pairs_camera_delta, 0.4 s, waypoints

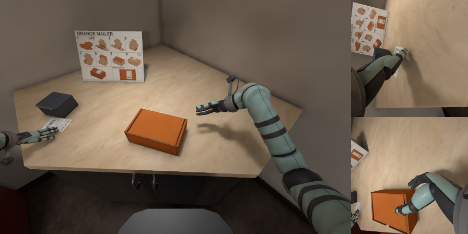R 96 -29 560, -97 19 13, 16 17 97, 63, tips 12 1 105, 17 77 105, 3 77 105. L -616 123 611, -35 56 75, -42 62 -66, 25, tips 46 -87 62, 21 -122 80, 3 -129 85. Base. Head 0 45. Camera 533, 0 -67 -74

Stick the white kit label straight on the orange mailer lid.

R: position x=+4 y=+0 z=+0 rotation rx=+1.2 ry=+0.1 rz=-1.4 thumb thumb_x=+0 thumb_y=+0 thumb_z=+0 index index_x=-1 index_y=+0 index_z=+1 middle middle_x=+1 middle_y=+0 middle_z=+0 | L: position x=+0 y=-3 z=-6 rotation rx=-0.3 ry=+0.0 rz=+0.2 grip=-1 thumb thumb_x=+1 thumb_y=+0 thumb_z=+0 index index_x=+3 index_y=+2 index_z=+2 middle middle_x=+0 middle_y=+1 middle_z=+1 | base forward=+0 left=+0 turn_left=+0.0
